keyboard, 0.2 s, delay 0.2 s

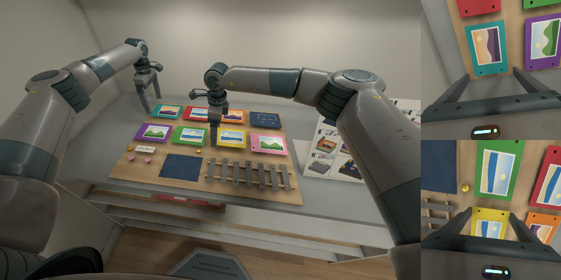R 23 484 483, 0 100 0, 15 0 99, 109. L -295 468 694, 0 100 0, -15 0 -99, 128. Base. Head 9 47. Camera 529, 0 73 68, 100 0 0

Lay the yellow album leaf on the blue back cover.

R> a44 r5 s34 x6
